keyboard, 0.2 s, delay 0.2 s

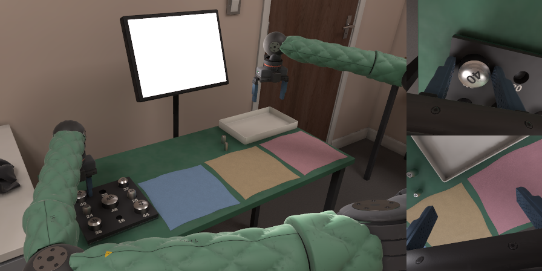R 275 525 1292, 0 100 0, 95 0 31, 110. L -354 694 865, 0 100 0, 83 0 55, 51. Base. Camera 727, 2 48 88, 100 -4 0

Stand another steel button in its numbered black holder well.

L> r9 s1 z2
